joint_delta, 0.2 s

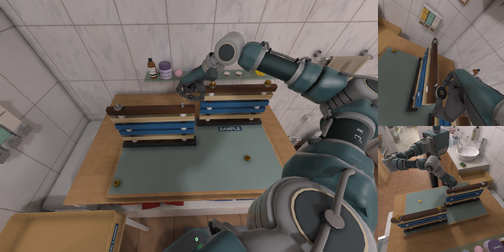R joints 88 82 -78 113 97 -63 -6, 483 -284 1163, 0 0 -100, 80 60 0, 16, tips 17 25 107, 17 68 107, 6 45 64, -10 43 57, -22 41 52. Torso joints 801. Base. Head -32 50. Camera 118 -47 1518, 55 -34 -76, -53 -85 0

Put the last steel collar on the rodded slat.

R504442506469462492551485t500502499i501496499m500500500r500500500l500500500 B500500500
